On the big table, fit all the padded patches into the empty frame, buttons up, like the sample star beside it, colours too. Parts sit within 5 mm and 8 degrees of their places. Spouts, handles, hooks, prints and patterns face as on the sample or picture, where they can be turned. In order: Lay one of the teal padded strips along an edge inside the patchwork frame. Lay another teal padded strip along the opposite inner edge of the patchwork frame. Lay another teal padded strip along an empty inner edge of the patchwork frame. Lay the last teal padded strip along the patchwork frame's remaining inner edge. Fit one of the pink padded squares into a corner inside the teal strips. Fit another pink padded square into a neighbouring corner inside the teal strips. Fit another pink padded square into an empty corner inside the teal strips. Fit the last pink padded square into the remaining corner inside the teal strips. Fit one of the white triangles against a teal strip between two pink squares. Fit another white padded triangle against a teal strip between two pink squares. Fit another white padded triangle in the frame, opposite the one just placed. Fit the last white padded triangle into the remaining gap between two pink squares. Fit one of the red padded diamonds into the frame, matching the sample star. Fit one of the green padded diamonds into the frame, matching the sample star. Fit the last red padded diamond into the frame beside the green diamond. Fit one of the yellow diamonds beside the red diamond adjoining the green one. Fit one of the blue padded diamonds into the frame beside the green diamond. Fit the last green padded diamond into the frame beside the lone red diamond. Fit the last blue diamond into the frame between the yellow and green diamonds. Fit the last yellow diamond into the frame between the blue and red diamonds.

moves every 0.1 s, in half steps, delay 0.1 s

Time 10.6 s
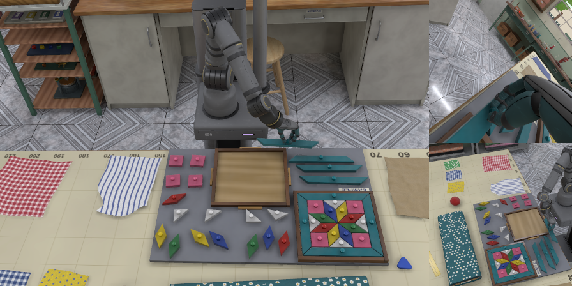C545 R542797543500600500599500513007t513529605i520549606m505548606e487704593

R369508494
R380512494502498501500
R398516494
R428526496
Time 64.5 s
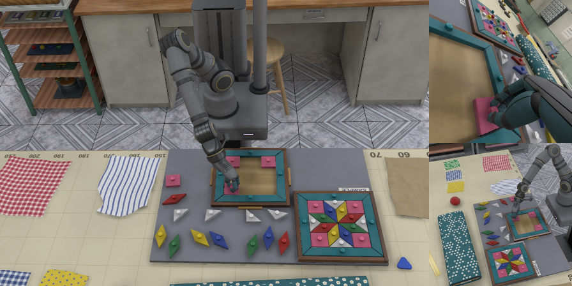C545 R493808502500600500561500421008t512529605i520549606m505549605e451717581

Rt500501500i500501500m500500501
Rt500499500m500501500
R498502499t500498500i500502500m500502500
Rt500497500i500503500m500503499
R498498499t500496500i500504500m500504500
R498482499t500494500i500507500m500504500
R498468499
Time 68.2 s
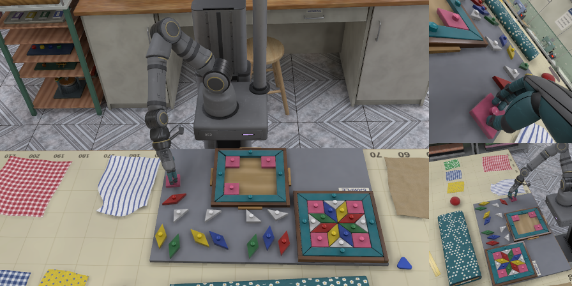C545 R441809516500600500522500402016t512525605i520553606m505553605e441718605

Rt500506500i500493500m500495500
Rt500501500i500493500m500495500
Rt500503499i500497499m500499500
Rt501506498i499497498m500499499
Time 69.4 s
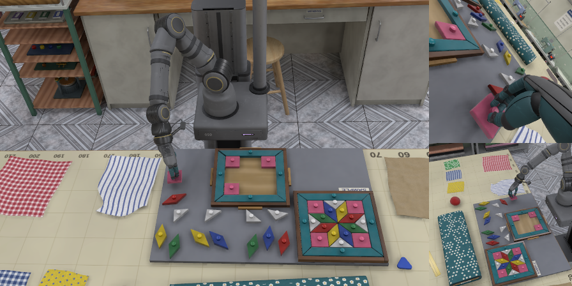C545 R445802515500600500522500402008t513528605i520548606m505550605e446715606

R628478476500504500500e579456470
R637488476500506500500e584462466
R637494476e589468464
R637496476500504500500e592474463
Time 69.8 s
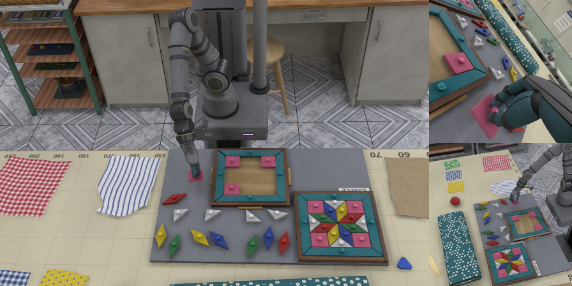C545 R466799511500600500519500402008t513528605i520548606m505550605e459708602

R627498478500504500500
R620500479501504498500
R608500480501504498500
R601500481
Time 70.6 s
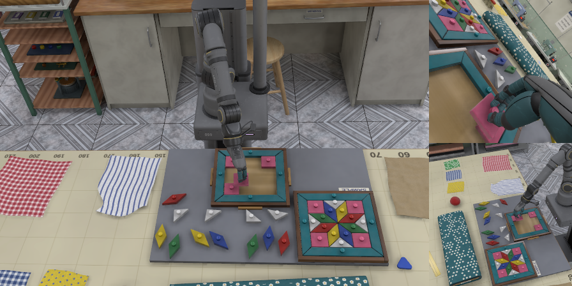C545 R504799505500600500515500401008t513528605i520548606m505550605e481704591

R615510479498506499500e504520437
R589516482e497522438
R557526488e490524444
R529528494e489520459
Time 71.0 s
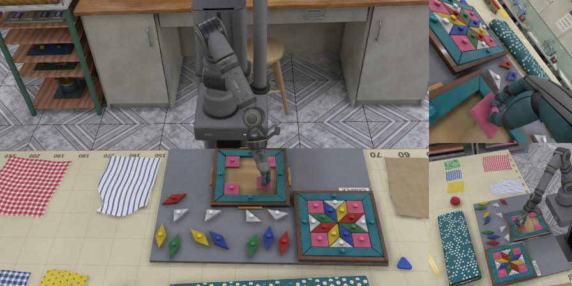C545 R522801502500600500512500401008t513528605i520548606m505550605e482707581

hold
R503508499
hold
hold
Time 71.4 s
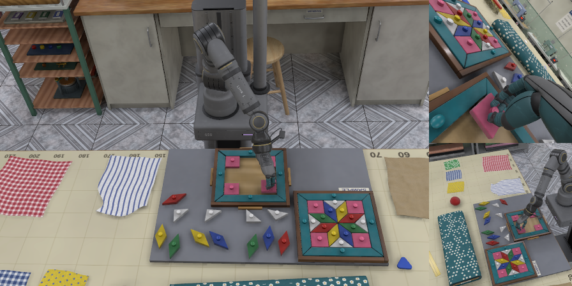C545 R525804501500600500512500401008t513528605i520548606m505550605e480709576

hold
hold
hold
R497500501
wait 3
R498502499
R496504500
R496512500e491506487
R497518501e487510480
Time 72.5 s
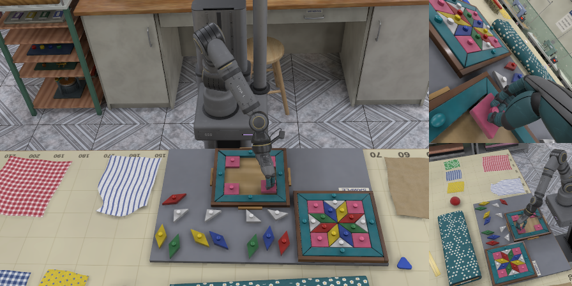C545 R524805501500600500512500401008t513528605i520548606m505550605e480710576

R499518497e486512478
R500516496e490512479
R501510494e488512483
R502506496t501505499m500498499e489510486
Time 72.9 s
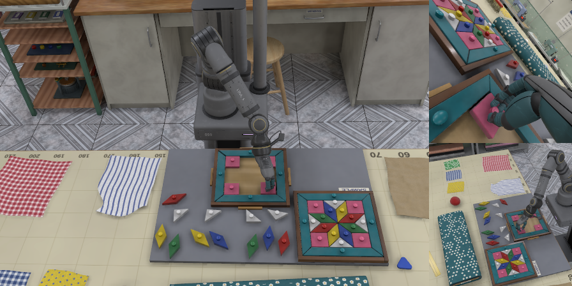C545 R524808501500600500512500401008t513528605i520548606m505550605e478711573

hold
hold
hold
Rt501503499i500498499
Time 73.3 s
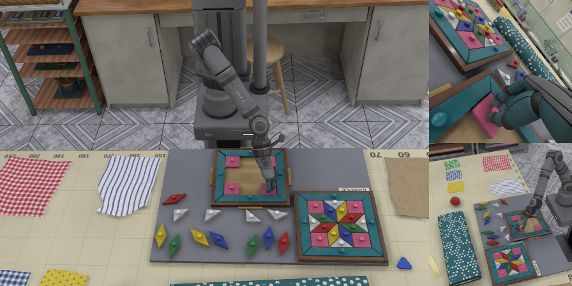C545 R524808501500600500512500401008t512529605i520548606m505549605e477712571

R498504499t500501500i500499500m500499500e493506492
Rt500499500i500501500m500501500e488508492
R498502499t500498500i500502500m500502500
Rt500498500i500503500m500503500e486508493
R500498500t500497500i500503500m500503500
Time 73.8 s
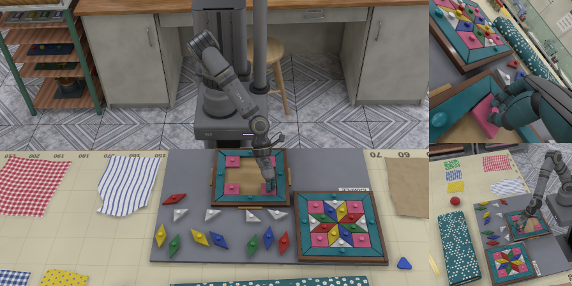C545 R524808501500600500512500401009t512528605i520549606m505550605e475713571

R500484500t500495500i500506500m500504500e480504499
R496468498502502501500t500495500e477502506
R483464494500506500500t500498500i500503500e468500511
R462470490500510500500
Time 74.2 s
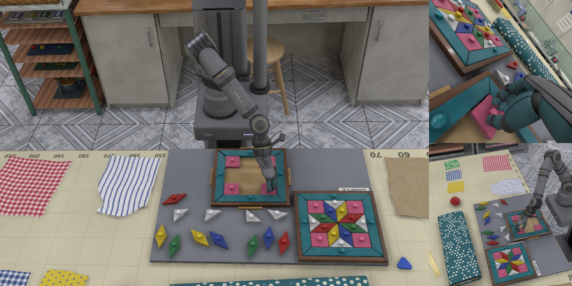C545 R525806501500600500512500401018t512524605i520554606m505554605e473713571

R431474482500512500500
R401476474500516500500
R383480467500518500500
R375486465500518500500
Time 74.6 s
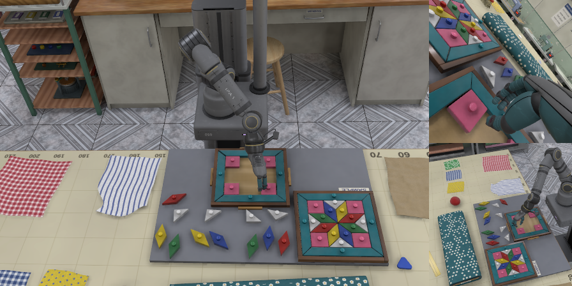C545 R515801498500600500505500400019t512523605i520555606m505555605e468712574

R373492464500518500500
R373494464500518500500
R372498466500518500500
R374500467500518500500
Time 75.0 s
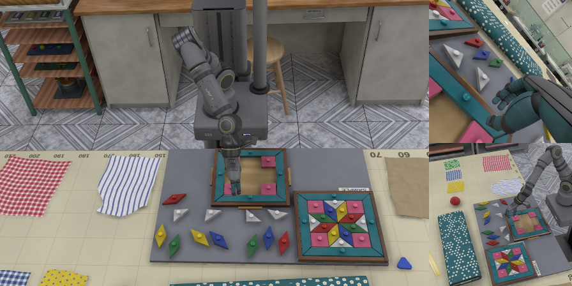C545 R494800492500600500495500400019t512523605i520555606m505555605e461713578

R372502466499518502500
R373502464499520502500
R375504465499520502500
R376506466500520500500
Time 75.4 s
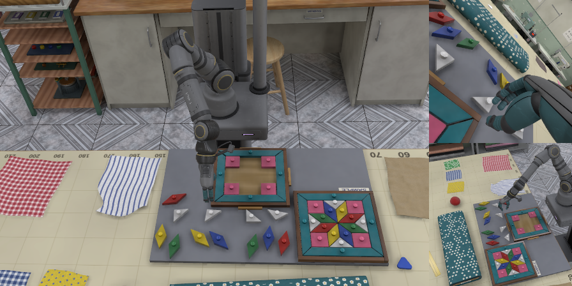C545 R473800486500600500484500401019t512523605i520555606m505555605e453716579

R386510468500518500500
R401514474500516500500e475528488
R434524481499512502500e486520484
R461530489e495516484
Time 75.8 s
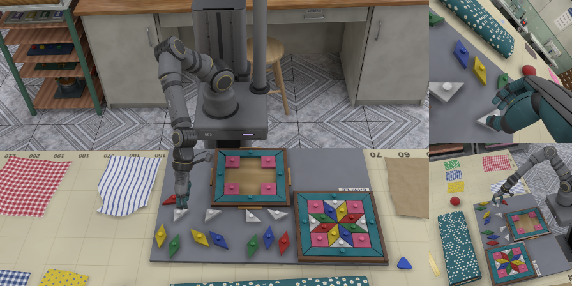C545 R453801481500600500474500404019t512523605i520555606m505555605e447722578

R483526494e497510487
R494514499500502500500
hold
R500500500
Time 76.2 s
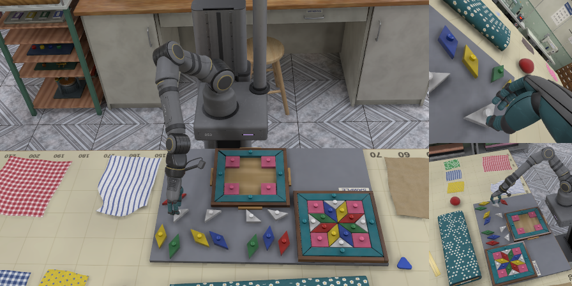C545 R448805480500600500471500404019t512523605i520555606m505555605e446724576

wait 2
R499508497
R499516497
R499522497
R498522499
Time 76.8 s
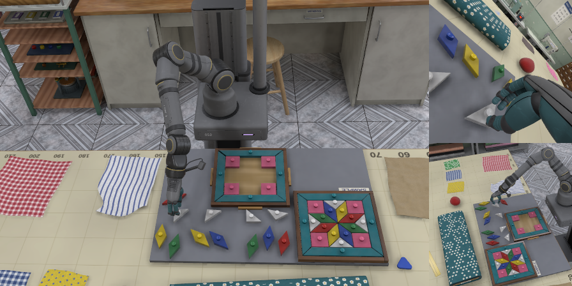C545 R448807479500600500470500405019t512523605i520555606m505555605e446724575

R500516500
R500508500
hold
Rt501504500i500496500m500497500
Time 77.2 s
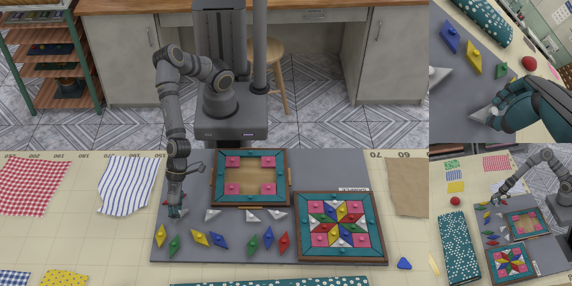C545 R448810479500600500470500405019t512523605i520555606m505555605e445725574

Rt501507500i500494500m500495500
Rt500504500i500494500m500495500
Rt500500499i500493500m500495500
Rt500499499i499499499m500495500
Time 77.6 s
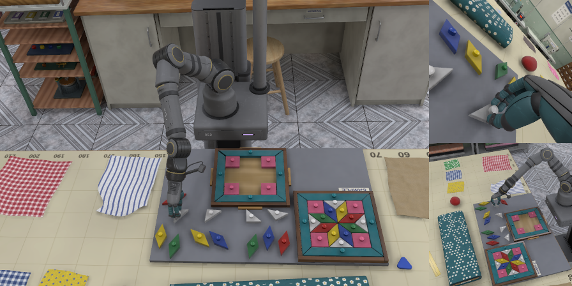C545 R448809479500600500470500405012t512526605i521551606m505551605e445725574

Rm500495500
Rm500495500
Ri500499500m500499500
Rt501504499i500498500m500499499
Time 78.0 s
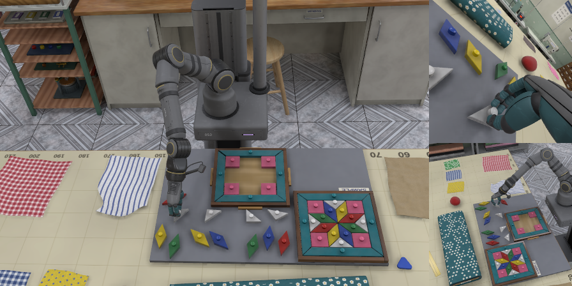C545 R448810479500600500470500405011t512525604i520550605m506546606e445725574

hold
R500498500
R500484500
R502466501t500503500i500498500
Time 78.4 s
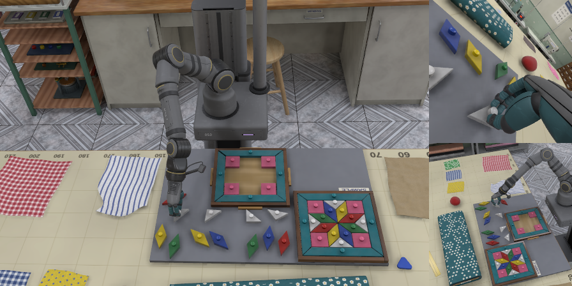C545 R448810479500600500470500405009t513526604i520548605m506546605e445725574

R513454504500510500500
R533450510500520500500
R564456520500532500500
R591464527500538500500t500504499i500498499m500498499
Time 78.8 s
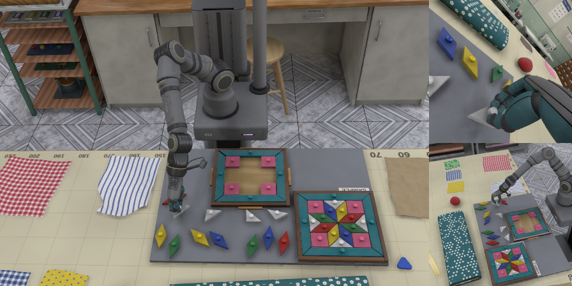C545 R450803480500600500466500406009t513526605i520548606m506546605e448722576

R608476533500542500500
R614486536500542500500e558476486
R614494536500544500500e548488479
R616498537500544500500e536502469
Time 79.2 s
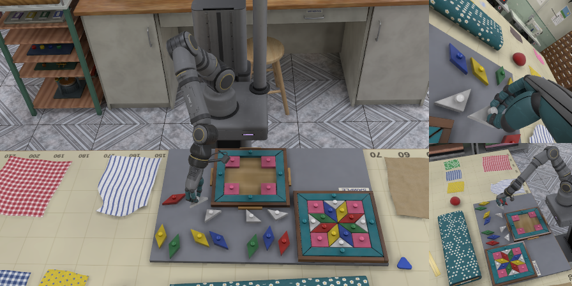C545 R467799485500600500445500416008t513526604i520548605m506546605e459715575

R615500534500544500500e534514459
R616502537500544500500e527526449
R616504537500544500500e531534442
R614506536500544500500e535540435
